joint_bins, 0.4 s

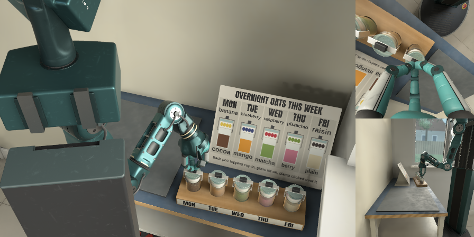R joints 44 4 117 -37 -101 -126, 273 -273 946, 0 0 -100, 36 93 0, 0, tips 0 -6 153, 6 3 152, -6 3 153. Torso joints 775. Base. Camera -587 -162 2012, 71 -5 -70, -9 -100 -2

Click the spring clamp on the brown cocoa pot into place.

130 128 144 127 116 116 47 128 128 128 128 128 128 128 128 128 128 128 128 128
